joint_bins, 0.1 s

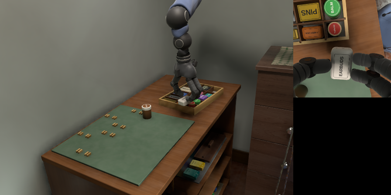R joints 93 35 -117 121 -72 -9 23, 583 -171 102, -4 -7 -100, -87 49 0, 32, tips 0 -29 159, 15 25 160, -15 25 160. Torso joints 786. Camera 322 902 597, 36 -84 -40, -93 -36 -7

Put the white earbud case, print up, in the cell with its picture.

132 139 124 134 127 127 118 29 128 128 128 128 128 128 128 128 128 124
